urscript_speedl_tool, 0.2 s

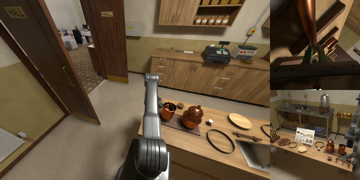R 335 814 695, 82 57 -7, 47 -59 66, 13. Base. Camera 841, 0 64 77, 100 0 0

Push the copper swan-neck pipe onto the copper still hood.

speedl(in_tool([-0.054, 0.054, -0.052, 0.05, -0.04, -0.08]), a=5)
rq_move(255)
set_base([0.000, 0.000, 0.00])
